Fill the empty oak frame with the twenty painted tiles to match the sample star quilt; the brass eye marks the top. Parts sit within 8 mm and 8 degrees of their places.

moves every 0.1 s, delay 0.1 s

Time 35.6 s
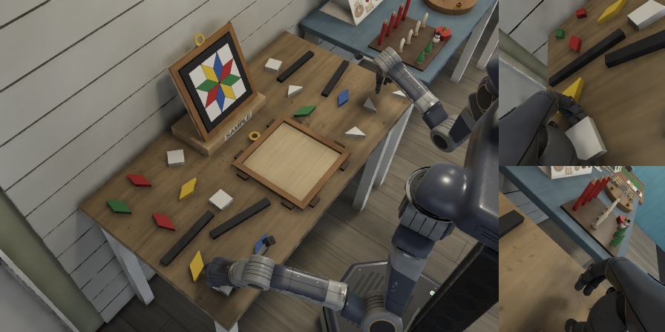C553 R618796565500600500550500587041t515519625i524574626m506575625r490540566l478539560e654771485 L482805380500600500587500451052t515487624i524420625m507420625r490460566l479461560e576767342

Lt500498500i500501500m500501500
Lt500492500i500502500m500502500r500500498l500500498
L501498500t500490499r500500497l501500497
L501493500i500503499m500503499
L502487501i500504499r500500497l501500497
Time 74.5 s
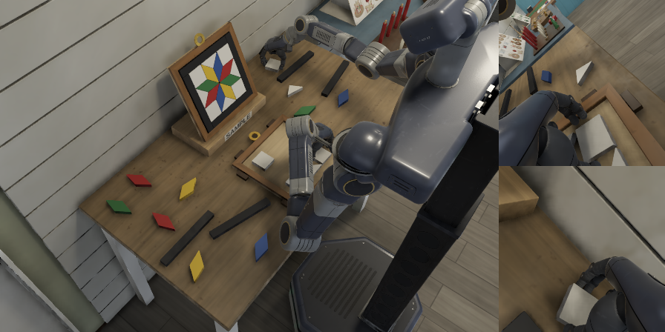C553 R520803603500600500408500540050t515513625i523578625m506578625r490541559l478541553e598745538 L554795486501600501435502424060t515491624i524415625m506416625r490460566l479461559e533772396

R502483494501498500500 L478493460500511501500
R504478488501496500500 L474497453499513500500
R507478478500492500500e516509499 L473499450499514500500
R509481468500487500500 L472500449499515500500
R511489458499483500500 L471501448499515500500e491489469
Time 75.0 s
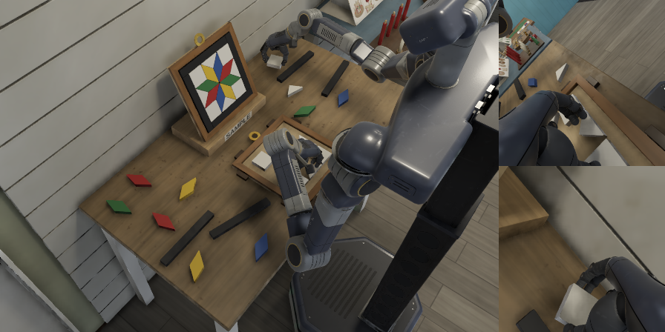C553 R523793594499600501404499528050t515513625i523578625m506578625r490542558l478541552e606750537 L540793462501600502419501442060t515491624i524415625m506416625r490460566l479461559e537771381

R513496450499480499500 L471501448499515501500e480480463
R513499446500478499500 L471501449499515501500e472470458
R512500445500477500500 L471501449499514500500e470463457
R511501444499477500500t499508499m501496500 L472501449499514500500e474460459
R510500445499478500500 L472501450499514500500e478458464
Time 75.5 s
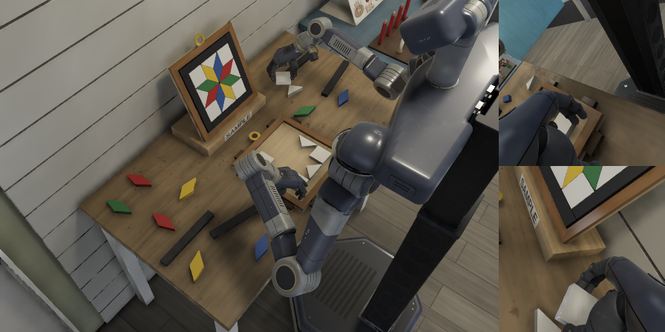C553 R529792565500600501401500488050t515513625i523578625m506578625r490542558l478541552e615761528 L524793434500600501406500466060t515491624i524415625m506416625r490460566l479461559e525754358

R508500445499478499500 L472503451499514500500e483457469
R507501445499477499500 L472506451499514500500e488461475
R506501444499477500500 L475507456500512500500e490466481
R504502444499478500500 L480508463500511500500e492472486
R501503444499478500500 L486507474499508501500e495483493
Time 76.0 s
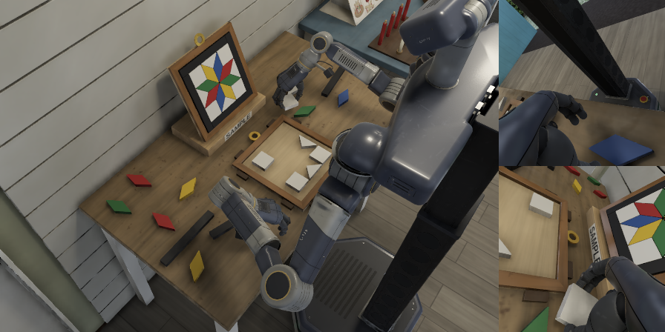C553 R533793535500600501414500448050t514513624i523578625m507578626r490542558l478541552e618767519 L510797409500600501401500490060t515491624i524415625m506416625r490460566l479461559e519734345

R500504446500478500500 L491505484499505501500
R499506452500480499500 L496502492
R497507459499484499500
R498506471499489500500
R499504483499493500500t501508500
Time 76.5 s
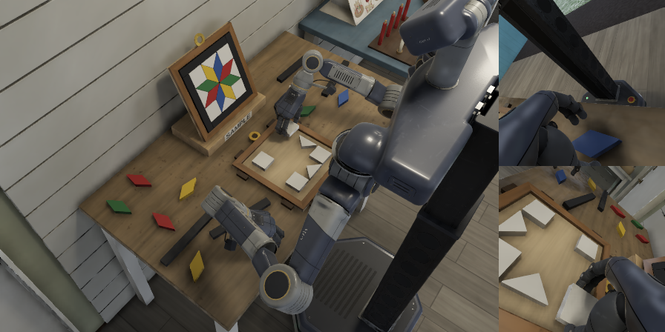C553 R532796511500600501436501423050t514513624i523578625m507578626r490542558l478541552e616768515 L507798404500600500400500494060t515491624i524415625m506416625r490460566l479461559e519732344

R500501491500496500500
R501500497
hold
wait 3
R501500501
L501500501
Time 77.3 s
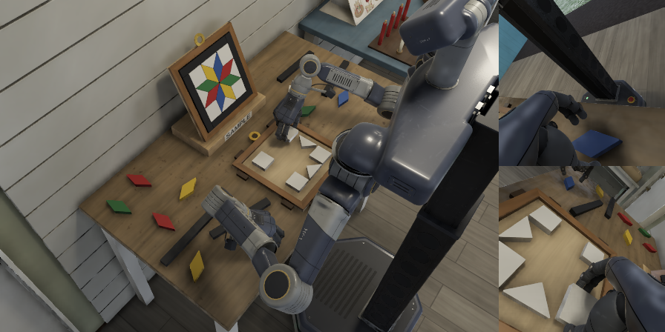C553 R531796509500600501439501421050t515513625i523578625m507578626r490542558l478541552e615768515 L507798404500600500400500494060t515491624i524415625m506416625r490460566l479461559e519732344

R501500501
L501499501
hold
R502499500
Li499500500
Lt500504501i498495501m499508498
Lt500511501i495488501m499528483
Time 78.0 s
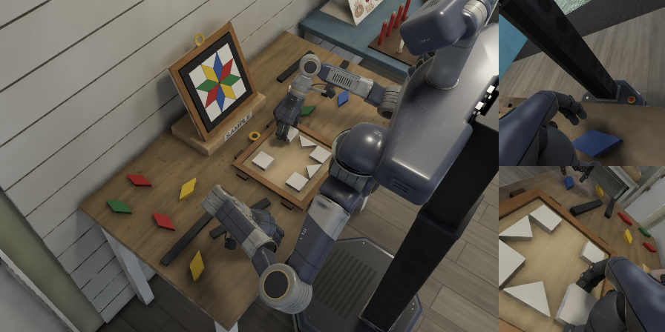C553 R531796509500600501439501421050t515513625i523578625m507578626r490542558l478541552e615768515 L507798405500600500400500494061t515492625i523414626m506418625r490460566l479461559e519732344

Lt500517499i494484499m499536465
Lt500516498i494486498m501527459
Li496491498m501512471
Rt502508499m499496499 Lm501504485
Lm500502493
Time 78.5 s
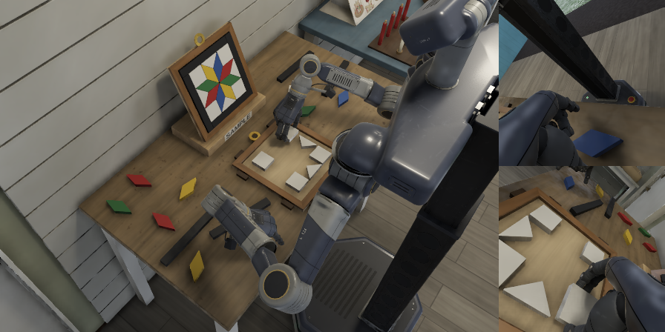C553 R531796509500600501439501421050t516513625i523578625m506578626r490542558l478541552e615768515 L507798405500600500400500494071t515512623i516395624m506456577r490460566l479461559e519732344

Lm500500496
R501500500 Lt500490501i499506501
R501502500499501501500 L502500500t500485501i499512502
R501503500499501502500t499508500 Lt500486499i500512501
R501504500 L501501500t500490494
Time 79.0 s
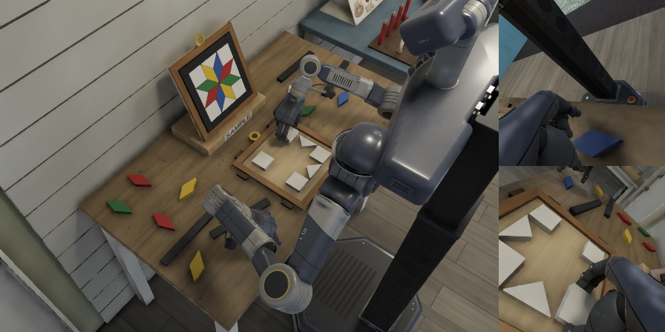C553 R531797509499600500438499422050t516513625i523578625m506578626r490542558l478541552e616769514 L507798405500600500400500494050t515498624i515408627m506456574r490460566l479461559e519733344

R501504500 L501501500t500489487i500502498
R501504500 L501502500t501490484i500506489
R501504500 L501502500t500496491i500509485
R501505500 L501502500t500496494i501510484
R501505500 L501502500t500497498i500499502
